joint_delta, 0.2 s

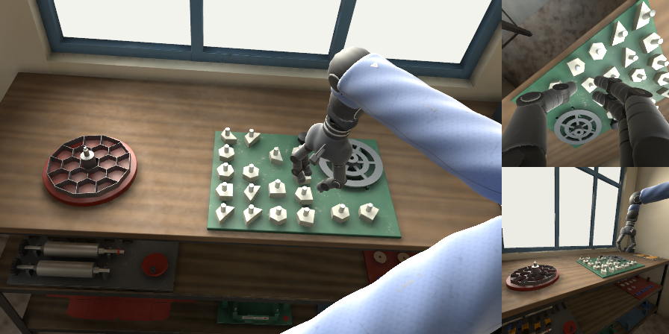R joints 131 58 -135 105 -71 20 76, 728 -471 158, 4 9 -99, 55 83 10, 28, tips 0 -26 177, 15 24 178, -15 24 178. Torso joints 598. Base. Camera -4 -320 986, 67 1 -74, 9 -99 7

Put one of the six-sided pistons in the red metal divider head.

R478541515457477475474501t500500500i500500500m500500500 B500500500
